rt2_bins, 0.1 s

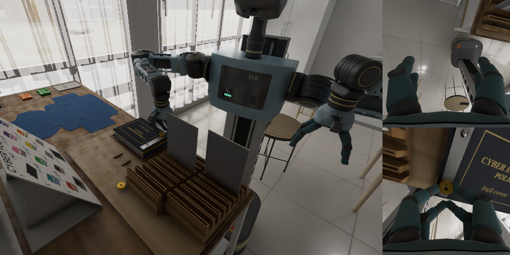R 295 -251 84, -9 -1 -100, 14 -99 0, 19, tips 18 -18 131, 19 18 131, -19 5 130, -19 -5 130. L 273 299 234, 0 0 -100, 0 -100 0, 112, tips 19 66 131, 19 -66 131, -19 -66 131, -19 66 131. Base. Camera 854 209 576, -72 -42 -55, -53 85 5

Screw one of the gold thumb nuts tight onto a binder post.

0 129 131 128 128 128 87 244 128 128 128 128 128 128 128 128 128 128 128 128 128 128 128 128 128 128 0 128 128 128 128 128 128 128 128 128 128 128 128 128 128 128
